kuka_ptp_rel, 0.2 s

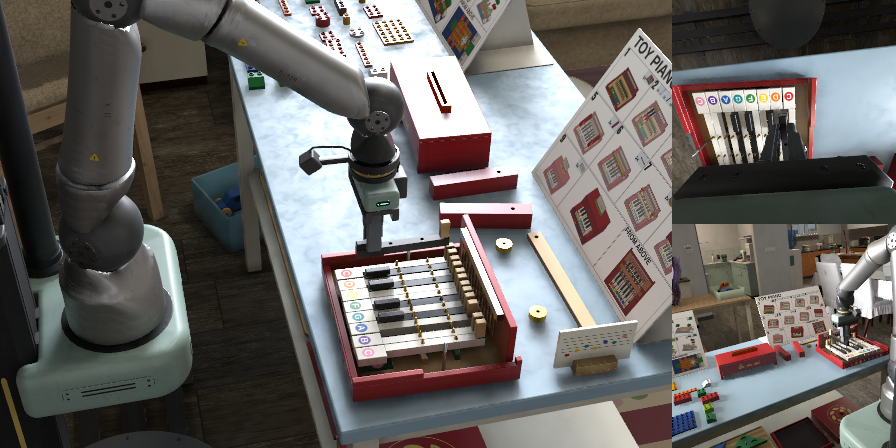R joints 33 5 24 122 -2 53 -7, 415 -64 111, 0 1 -100, 2 100 1, 10. Torso joints 356. Base. Camera 122 -1170 1059, 17 76 -63, 98 -22 -1

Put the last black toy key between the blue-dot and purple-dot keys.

PTP_REL {A1 2.93, A2 1.59, A3 -2.85, A4 -2.41, A5 -0.41, A6 0.94, A7 -5.27}
GRIP(0.0)
